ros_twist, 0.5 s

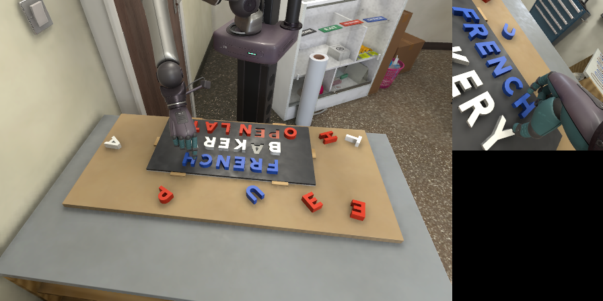R 558 71 70, 0 -1 -100, 65 76 -1, 44, tips 15 7 125, 15 87 126, 6 43 74, -10 41 66, -22 39 59. Base. Camera 1030 490 682, -60 -36 -71, -50 86 -2

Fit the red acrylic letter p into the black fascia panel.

twist: {linear: {x: 0.202, y: 0.023, z: -0.002}, angular: {x: 0.00, y: 0.00, z: 0.65}}
gripper: {position: 0.043}
thumb: {thumb_x: 0.000, thumb_y: 0.000, thumb_z: 0.000}
index: {index_x: 0.000, index_y: 0.000, index_z: 0.000}
middle: {middle_x: 0.000, middle_y: 0.000, middle_z: 0.000}
ring: {ring_x: 0.000, ring_y: 0.000, ring_z: 0.000}
little: {little_x: 0.000, little_y: 0.000, little_z: 0.000}
cmd_vel: {linear: {x: 0.000, y: 0.000}, angular: {z: 0.000}}
